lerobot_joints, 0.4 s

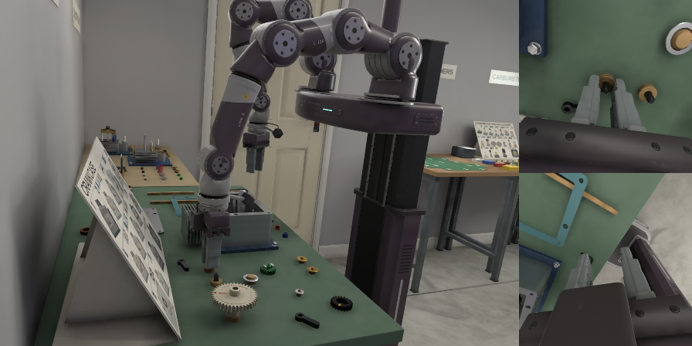R joints 13 34 51 118 0 -22 38, 234 -229 131, -1 0 -100, -77 -64 0, 40. L joints 4 77 16 69 -1 18 1, 487 216 27, 0 0 -100, -7 100 0, 19. Torso joints 902. Base. Camera 699 1017 426, -35 -91 -23, -94 34 8
{"right_j1.pos": 13.1, "right_j2.pos": 33.8, "right_j3.pos": 50.6, "right_j4.pos": 118.2, "right_j5.pos": -0.3, "right_j6.pos": -22.3, "right_j7.pos": 37.6, "right_grip.pos": 43, "left_j1.pos": 3.6, "left_j2.pos": 76.8, "left_j3.pos": 16.1, "left_j4.pos": 69.4, "left_j5.pos": -0.5, "left_j6.pos": 17.7, "left_j7.pos": 0.7, "left_grip.pos": 20, "t1.pos": 901.8, "forward.pos": 0.0, "left.pos": 0.0, "turn_left.pos": 0.0}

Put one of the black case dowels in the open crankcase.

{"right_j1.pos": 13.0, "right_j2.pos": 33.8, "right_j3.pos": 50.5, "right_j4.pos": 118.1, "right_j5.pos": -0.2, "right_j6.pos": -22.1, "right_j7.pos": 37.6, "right_grip.pos": 43, "left_j1.pos": 3.5, "left_j2.pos": 78.5, "left_j3.pos": 15.9, "left_j4.pos": 68.0, "left_j5.pos": -0.5, "left_j6.pos": 17.6, "left_j7.pos": 0.8, "left_grip.pos": 20, "t1.pos": 901.7, "forward.pos": -0.1, "left.pos": -0.1, "turn_left.pos": 0.0}
